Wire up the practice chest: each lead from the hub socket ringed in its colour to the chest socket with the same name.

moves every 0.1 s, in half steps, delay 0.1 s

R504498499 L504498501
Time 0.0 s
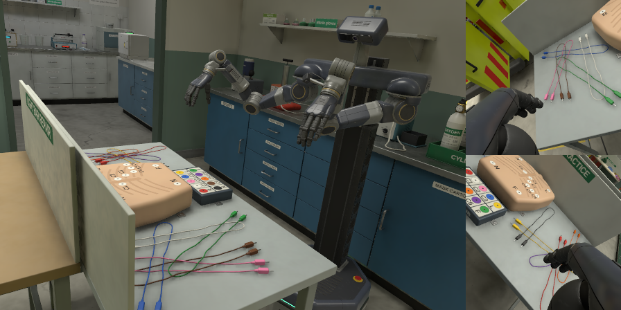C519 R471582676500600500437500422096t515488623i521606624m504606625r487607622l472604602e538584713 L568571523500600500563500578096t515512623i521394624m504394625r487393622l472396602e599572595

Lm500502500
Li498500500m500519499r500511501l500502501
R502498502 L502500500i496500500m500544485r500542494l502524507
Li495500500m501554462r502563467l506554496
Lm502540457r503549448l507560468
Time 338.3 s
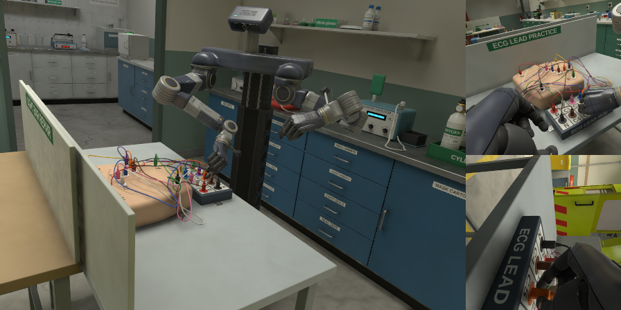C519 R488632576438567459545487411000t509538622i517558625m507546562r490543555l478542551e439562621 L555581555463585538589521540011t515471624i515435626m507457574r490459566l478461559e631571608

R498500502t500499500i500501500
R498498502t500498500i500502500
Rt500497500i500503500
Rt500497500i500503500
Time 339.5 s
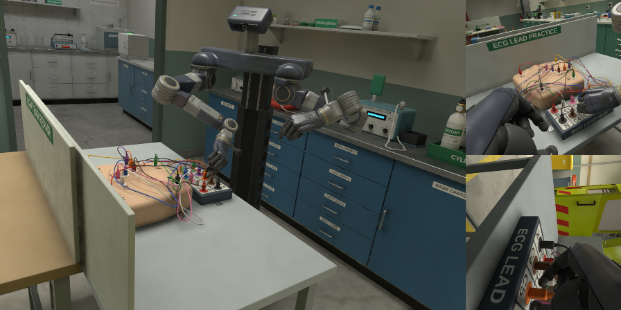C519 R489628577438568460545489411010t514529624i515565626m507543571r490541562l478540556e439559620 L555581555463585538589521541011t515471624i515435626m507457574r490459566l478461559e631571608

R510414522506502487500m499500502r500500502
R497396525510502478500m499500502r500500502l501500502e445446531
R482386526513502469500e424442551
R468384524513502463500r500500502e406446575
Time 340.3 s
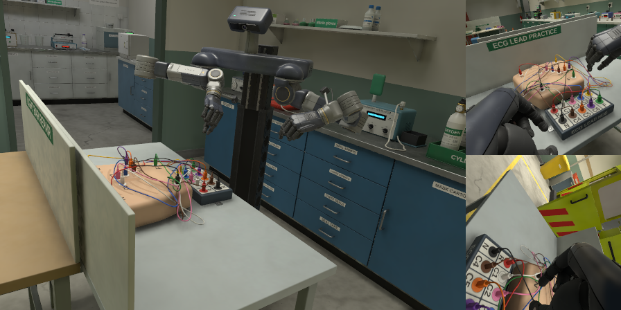C519 R483588587469591472539486409011t515529624i515565626m506543574r490541566l479539559e412543644 L555581555463585538589521541011t515471624i515435626m507457574r490459566l478461559e631571608

R403444547513500459500
R394462553511500461500
R386474554511500463500e476584645
R384488556510500466500e500582628
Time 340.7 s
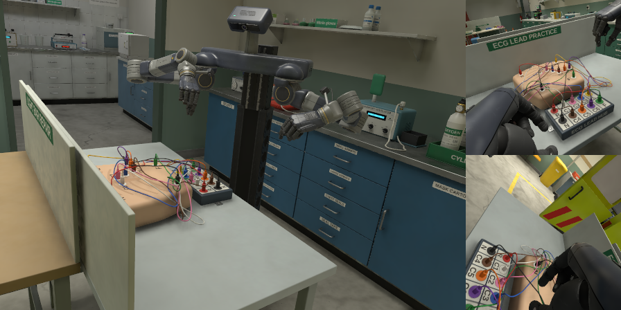C519 R461575598501598482533483407011t515529624i515565626m506543574r490541566l479539559e396560684 L555581555463585538589521541011t515471624i515435626m507457574r490459566l478461559e631571608

R385498558510500468500
R385506558510500468500
R386510556510500468500e526564562
R388516556510498468500e523546549
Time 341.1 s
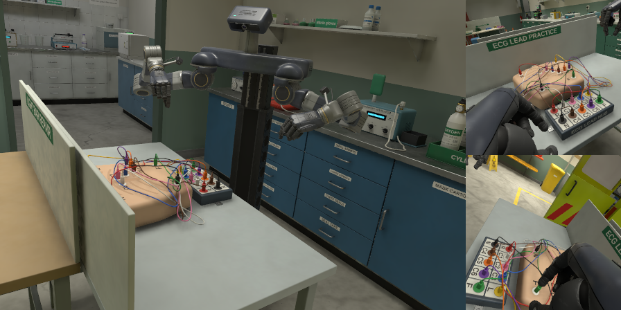C519 R437574611526596488528480406011t515529624i515565626m506543574r490541566l479539559e401577704 L555581555463585538589521541011t515471624i515435626m507457574r490459566l478461559e631571608

R394522555510498466500e520534533
R409528546508498468500e516528519
R427530536507498474500e510518508
R448524528505498485500
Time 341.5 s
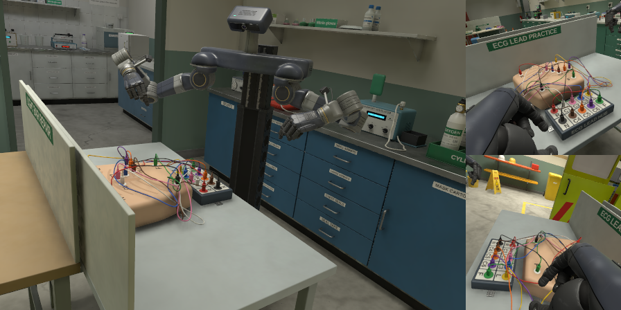C519 R418577621546588492525479406011t515529624i515565626m506543574r490541566l479539559e405583709 L555581555463585538589521541011t515471624i515435626m507457574r490459566l478461559e631571608

R467518520
R484510511502500500500
hold
hold
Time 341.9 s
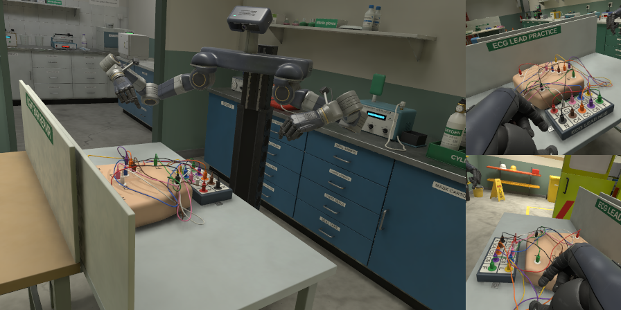C519 R410581625553585494524479405011t515529624i515565626m506543574r490541566l479539559e406584710 L555581555463585538589521541011t515471624i515435626m507457574r490459566l478461559e631571608

hold
hold
hold
R502500502
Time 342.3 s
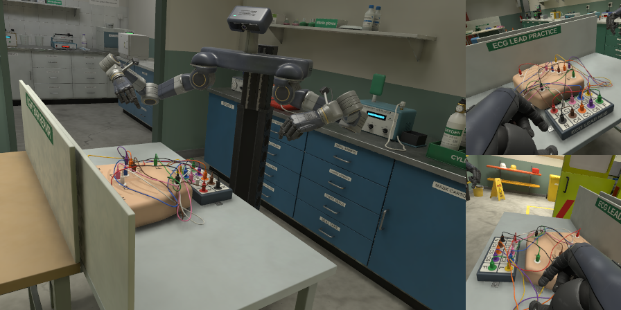C519 R410581625553585495524479405011t515529624i515565626m506543574r490541566l479539559e405584710 L555581555463585538589521540011t515471624i515435626m507457574r490459566l478461559e631571608

hold
hold
R502498502
hold
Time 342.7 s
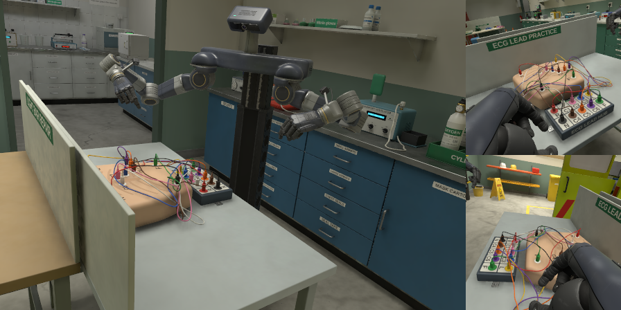C519 R410582625553585495524479405011t515529624i515565626m506543574r490541566l479539559e406584710 L555581555463585538589521540011t515471624i515435626m507457574r490459566l478461559e631571608

hold
hold
hold
hold
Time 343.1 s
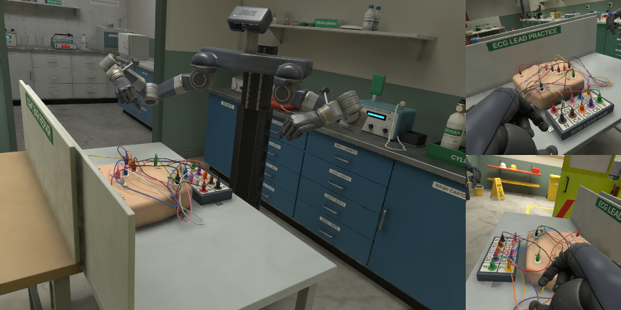C519 R410582625553585495524479405011t515529624i515565626m506543574r490541566l479539559e406584710 L555581555463585538589521540011t515471624i515435626m507457574r490459566l478461559e631571608

done
